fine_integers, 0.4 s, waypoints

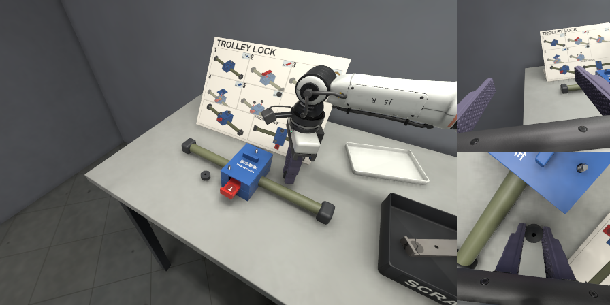R 521 -188 819, 0 0 -100, 99 -13 0, 27. L 426 414 1057, 81 -58 -7, -58 -81 3, 128. Base. Camera 153 -4 1252, 73 -3 -68, -5 -100 0
52139,-18775,81862,23648,20646,67,2679,42577,41376,105650,19362,-5923,17887,12800,0,0,0

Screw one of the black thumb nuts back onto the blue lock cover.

52171,-18757,86595,23647,20632,91,2089,42570,41378,105654,19361,-5924,17887,12800,3,12,3
